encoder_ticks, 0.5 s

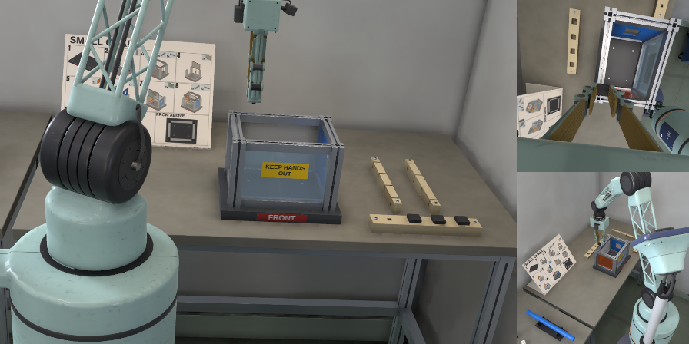R joints 28 24 113 -2 43 63, 606 -321 260, -1 -2 -100, -100 0 1, 29. Torso joints 161. Base. Camera -1125 -116 888, 89 -12 -44, -9 -99 9
2372,2323,3334,2027,2535,2765,29,161,0,0,2048

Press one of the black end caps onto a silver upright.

2365,2335,3340,2046,2518,2759,0,161,0,0,2048
